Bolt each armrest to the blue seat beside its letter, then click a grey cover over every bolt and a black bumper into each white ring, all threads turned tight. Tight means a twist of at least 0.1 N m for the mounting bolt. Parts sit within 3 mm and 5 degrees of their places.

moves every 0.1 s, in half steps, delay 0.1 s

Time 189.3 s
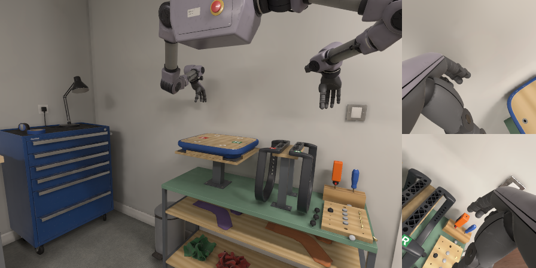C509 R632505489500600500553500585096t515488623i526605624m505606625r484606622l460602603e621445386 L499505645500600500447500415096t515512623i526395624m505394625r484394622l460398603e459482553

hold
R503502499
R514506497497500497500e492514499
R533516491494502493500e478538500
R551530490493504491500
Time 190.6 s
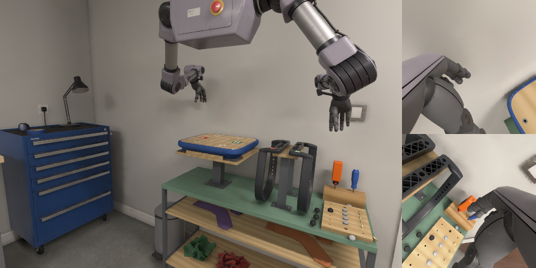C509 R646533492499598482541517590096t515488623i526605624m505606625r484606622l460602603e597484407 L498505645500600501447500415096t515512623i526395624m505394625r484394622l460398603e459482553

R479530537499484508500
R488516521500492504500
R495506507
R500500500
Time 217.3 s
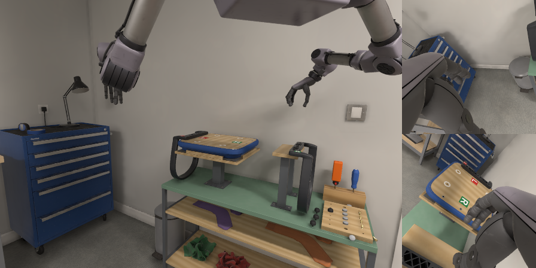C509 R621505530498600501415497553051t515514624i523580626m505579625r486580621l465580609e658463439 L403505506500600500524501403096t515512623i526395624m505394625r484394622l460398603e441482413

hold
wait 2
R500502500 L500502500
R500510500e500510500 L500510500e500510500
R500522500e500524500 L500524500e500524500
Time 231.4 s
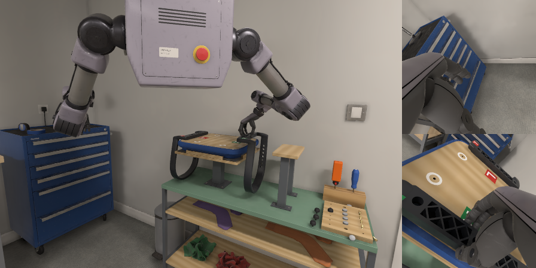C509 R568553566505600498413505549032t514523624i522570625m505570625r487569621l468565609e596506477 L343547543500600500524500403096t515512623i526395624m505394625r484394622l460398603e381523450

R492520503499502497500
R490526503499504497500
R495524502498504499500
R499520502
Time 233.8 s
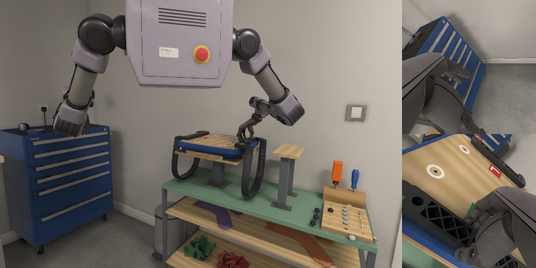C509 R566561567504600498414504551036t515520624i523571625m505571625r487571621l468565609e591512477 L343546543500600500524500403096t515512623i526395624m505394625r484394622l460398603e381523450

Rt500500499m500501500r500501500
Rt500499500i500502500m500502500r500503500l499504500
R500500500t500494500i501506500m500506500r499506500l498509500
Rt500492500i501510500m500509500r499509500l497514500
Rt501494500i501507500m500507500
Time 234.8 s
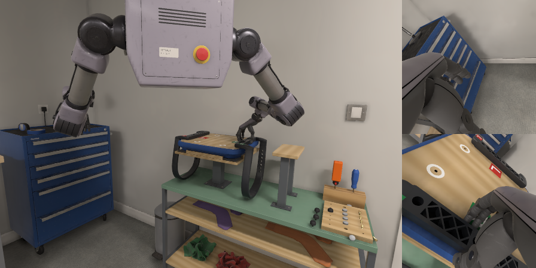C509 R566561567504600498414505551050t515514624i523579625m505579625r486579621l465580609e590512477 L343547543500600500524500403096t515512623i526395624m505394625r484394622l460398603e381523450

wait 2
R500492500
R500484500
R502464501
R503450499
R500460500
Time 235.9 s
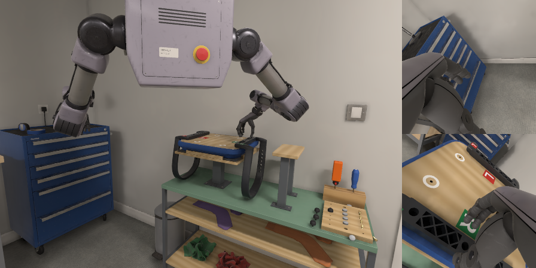C509 R566552566504600498414505551050t515514624i523579625m505579625r486579621l465580609e595507477 L343547543500600500524500403096t515512623i526395624m505394625r484394622l460398603e381523450

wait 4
R500502500
hold
hold
hold
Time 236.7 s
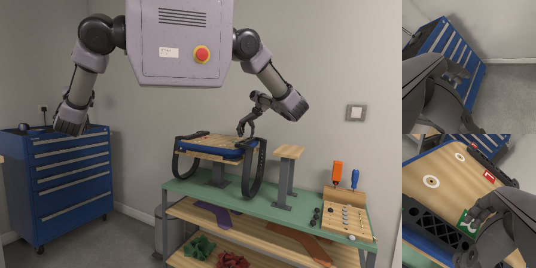C509 R566552566504600498414505551050t515514624i523579625m505579625r486579621l465580609e594507477 L343547543500600500524500403096t515512623i526395624m505394625r484394622l460398603e381523450

R500482500t500499500i500501500m500501500r500501500
R495464502
R482450514
R461450528501502503500
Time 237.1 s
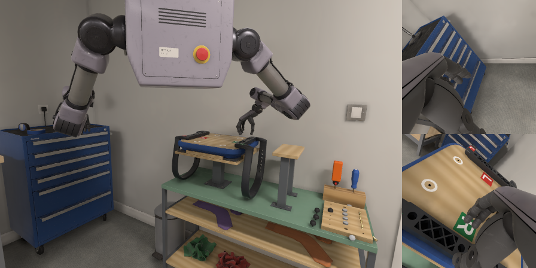C509 R565546567505600498414505551051t515514624i523580625m505580625r486580621l465580609e595506479 L343547543500600500524500403096t515512623i526395624m505394625r484394622l460398603e381523450

R437466546502502505500
R422488558504504506500
R411502564504504506500
R412508562502504505500
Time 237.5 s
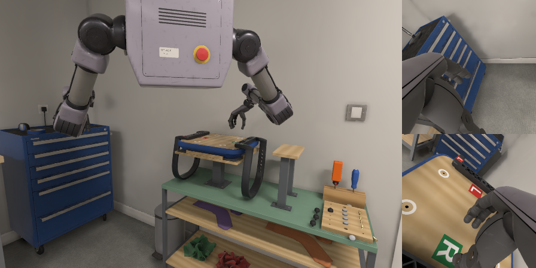C509 R549542578500600500415500553051t515514624i523580625m505580625r486580621l465580609e577515490 L343546543500600500524500403096t515512623i526395624m505394625r484394622l460398603e381523450

R412510562
R412510560500502500500
R410512560500504500500
R413512559
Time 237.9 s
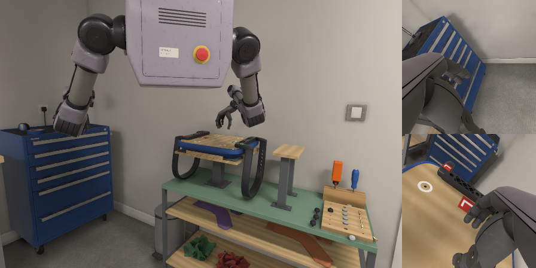C509 R530544591498600499416499555051t515514624i523580625m505580625r486580621l465580609e553517503 L343546543500600500524500403096t515512623i526395624m505394625r484394622l460398603e381523450

R414512557501504498500
R414510555
R424508546501504498500
R444506534
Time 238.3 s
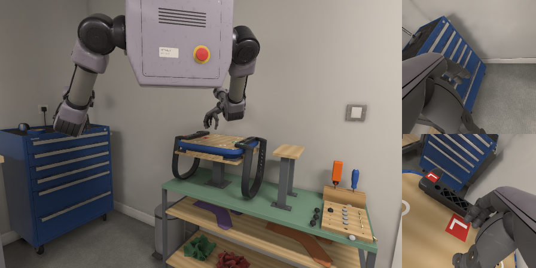C509 R512546602499600499418500557051t515514624i523580625m505580625r486580621l465580609e534511512 L343546543500600500524500403096t515512623i526395624m505394625r484394622l460398603e381523450

R469504518
R489502506503500499500
hold
hold
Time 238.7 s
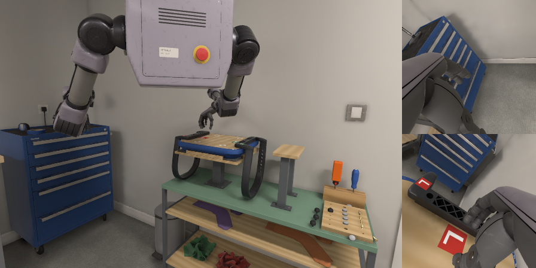C509 R508547605500600500418500557051t515514624i523580625m505580625r486580621l465580609e530509514 L343547543500600500524500403096t515512623i526395624m505394625r484394622l460398603e381523450

B501500501
B508500509
B519502521
R499498504 B526503527
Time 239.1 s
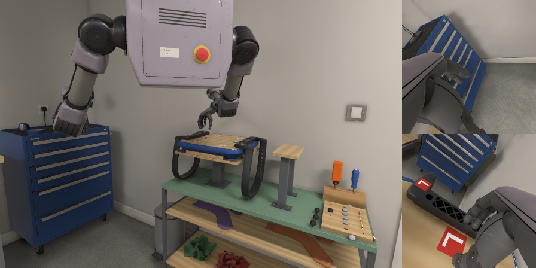C509 R503547608500600500416500555051t515514624i523580625m505580625r486580621l465580609e527510518 L339547542500600500526500404096t515512623i526395624m505394625r484394622l460398603e380523450

B521503521
hold
hold
hold
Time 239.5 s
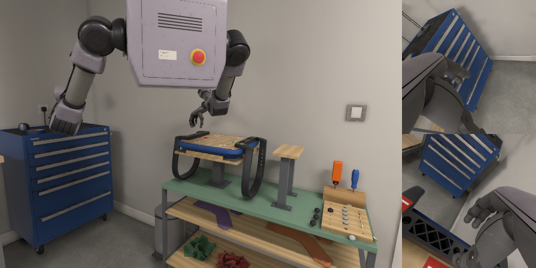C509 R494547614500600500414500552051t515514624i523580625m505580625r486580621l465580609e521509525 L332547542500600500530500405096t515512623i526395624m505394625r484394622l460398603e376523452

hold
hold
hold
R500504500
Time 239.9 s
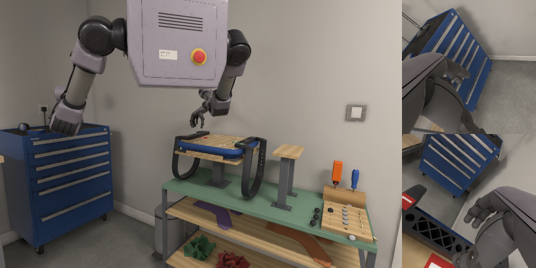C509 R494547614500600500414500552051t515514624i523580625m505580625r486580621l465580609e522510525 L333547542500600500530500405096t515512623i526395624m505394625r484394622l460398603e377523451

R499508502
R498520499
R498530499
R501524498
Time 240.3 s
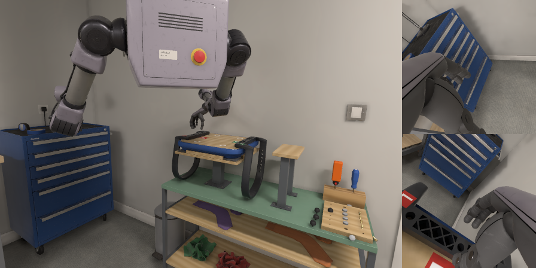C509 R494551614500600500414500552051t515514624i523580625m505580625r486580621l465580609e522510525 L333547542500600500530500405096t515512623i526395624m505394625r484394622l460398603e377523451

hold
hold
hold
hold
R497510501
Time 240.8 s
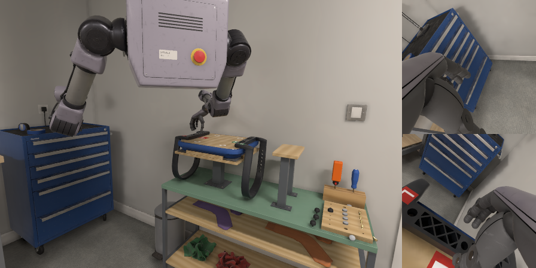C509 R494552614500600500414500552051t515514624i523580625m505580625r486580621l465580609e522510524 L333547542500600500530500405096t515512623i526395624m505394625r484394622l460398603e377523451

R497520501
R496530499
R498534499
R500532500
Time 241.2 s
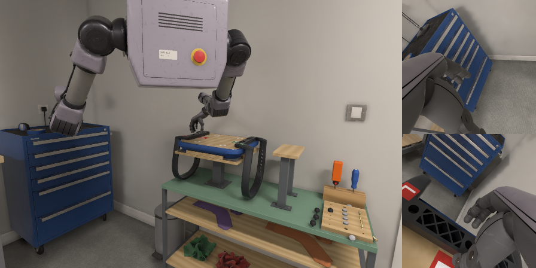C509 R493558614500600500414500552051t515514624i523580625m505580625r486580621l465580609e521510524 L333547542500600500530500405096t515512623i526395624m505394625r484394622l460398603e377523451

R500524500
R500512500
hold
hold
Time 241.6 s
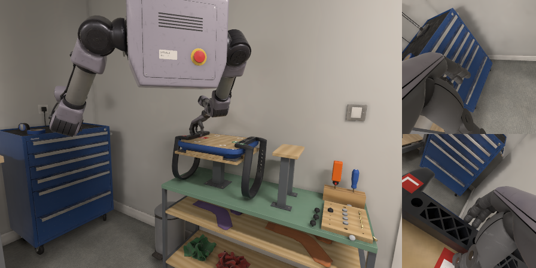C509 R493561614500600500414500552051t515514624i523580625m505580625r486580621l465580609e521510524 L333547542500600500530500405096t515512623i526395624m505394625r484394622l460398603e377523451

Rt500502500i500498500m500498500r500499500l500498500
Rt500505500i500495500m500495500r500495500l501495500
R500502500t500509500i499492500m500492500r501492500l502492500
Rt500511500i499490500m500490500r501490500l502490500
R500500500t500511500i499489500m500489500r501489500l502490500
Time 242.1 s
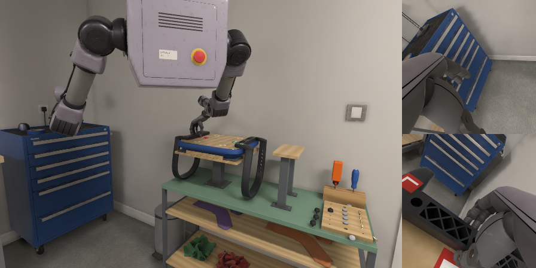C509 R493561614500600500414500552037t515521624i523572626m505572625r487573621l467572609e521510524 L333547542500600500530500405096t515512623i526395624m505394625r484394622l460398603e377523451

Rt500499500l501495500
Rt502518495i499492497m500497498r500499500
Rt504538486i499485494m500494496r500496499
Rt506551476i498479491m500491495r500495499
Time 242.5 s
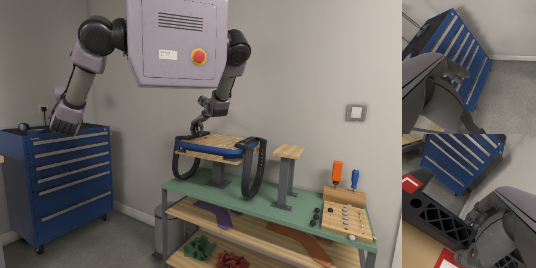C509 R493561614500600500414500552033t515522624i522569625m505570625r487569622l468567609e521510524 L333547542500600500530500405096t515512623i526395624m505394625r484394622l460398603e377523451

Rt506547478i498476491m500489495r500494498
Rt506546478i498473490m500485495r501493498l501497500
Rr501492498
Rl500498500
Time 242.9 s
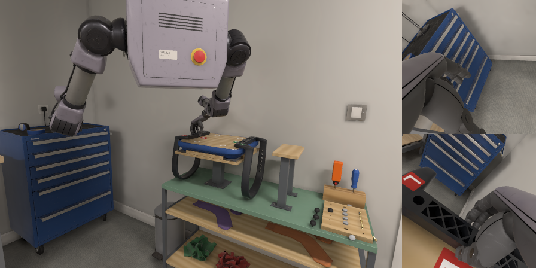C509 R493561614500600500414500552032t515524624i523570625m505570625r487570622l468565609e521510524 L333547542500600500530500405096t515512623i526395624m505394625r484394622l460398603e377523451

Rt506546478
hold
R494500498
R485500494500498500500
R482500491
hold
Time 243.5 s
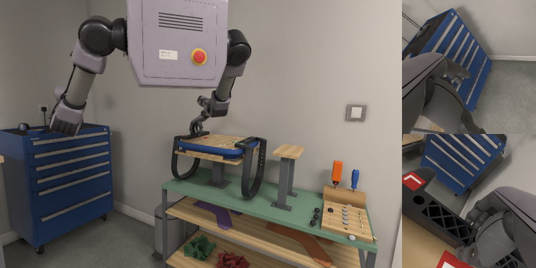C509 R491561613500600500414500551032t515524624i523570625m505570625r487570622l468565609e520511523 L333547542500600500530500405096t515512623i526395624m505394625r484394622l460398603e377523451

R496500499
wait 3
Rt502526492i499486496m500492497r500496499
Rt501500500i500499500m500499500r500499500
Rt500499500i500501500m500501500r500501500l500501500
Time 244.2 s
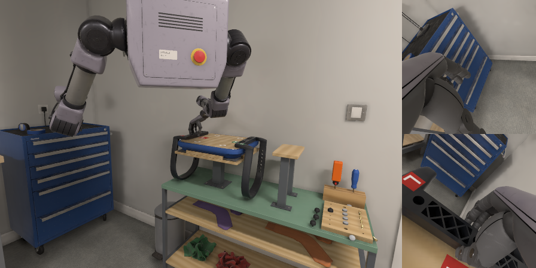C509 R491561613500600500414500551033t515522624i523570625m505570625r487570622l468565609e519511523 L333547542500600500530500405096t515512623i526395624m505394625r484394622l460398603e377523451

hold
Rt500501500i500501500m500501500r500502500l500502500
Ri500501500m500501500l500502500
Rt500497499i500505500m500505500r500505500l499505500
Rt500493499i501508500m500508500r499507500l498511500
Rt500492500i501508500m500508500r499507500l497512500
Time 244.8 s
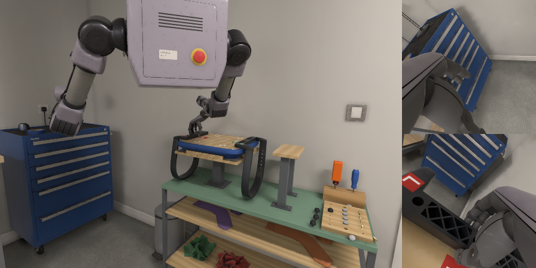C509 R491561613500600500414500551041t515519624i523574625m505574625r487574622l467569609e519511523 L333547542500600500530500405096t515512623i526395624m505394625r484394622l460398603e377523451

Rt500496501i500504500m500504500r500504500
Rt500500501i500501500m500500499
Ri500499500m500499500
hold
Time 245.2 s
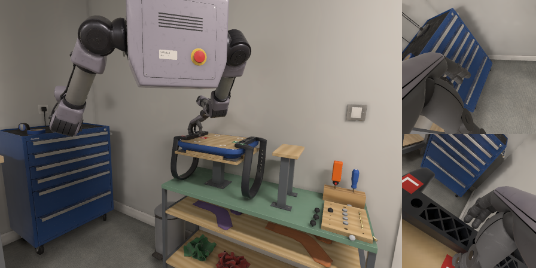C509 R491561613500600500414500551050t515514625i523579625m505579625r486579622l465579609e519511523 L333547542500600500530500405096t515512623i526395624m505394625r484394622l460398603e377523451

Ri500499500
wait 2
R500496500
R500488500
R500472500
R500452500
